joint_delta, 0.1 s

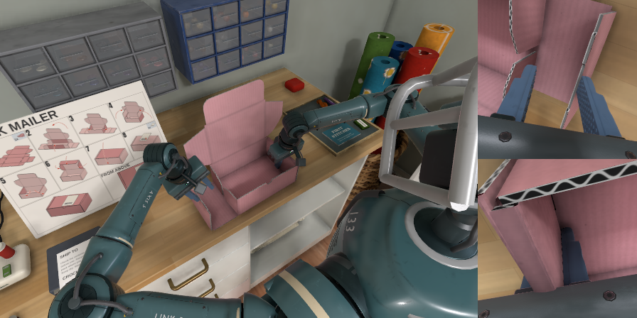R joints 89 32 -97 102 -102 79 -109, 479 -105 17, 19 1 -98, -2 100 1, 10. L joints 94 56 -90 101 -73 77 -134, 465 198 101, 2 -36 -93, -2 93 -36, 43. Torso joints 426. Base. Camera 29 325 706, 59 -34 -73, -53 -84 -4

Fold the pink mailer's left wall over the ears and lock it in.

R487498490495484485503499 L446507515495533426464493 T498 B500500500
